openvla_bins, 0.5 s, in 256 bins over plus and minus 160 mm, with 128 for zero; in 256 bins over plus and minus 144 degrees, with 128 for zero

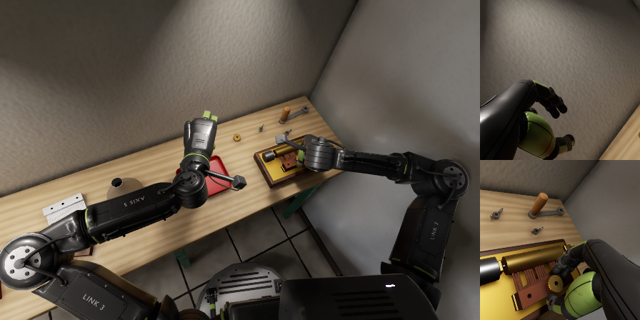R 200 -8 839, -11 46 88, 41 -79 46, 31, tips 15 24 125, 23 69 125, 6 70 125, -10 40 66, -21 39 59. L -85 -79 702, -7 -20 98, -15 97 19, 33, tips 15 -23 125, 23 -70 125, 6 -71 125, -10 -40 66, -22 -39 60. Base. Camera 799, 10 -48 -87

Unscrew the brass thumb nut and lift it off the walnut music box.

127 129 130 122 151 171 82 128 128 128 128 128 128 128 128 128 128 128 128 128 128 128 127 128 128 128 128 128 87 128 128 128 128 128 128 128 128 128 128 128 128 128 128 128 128 128 128
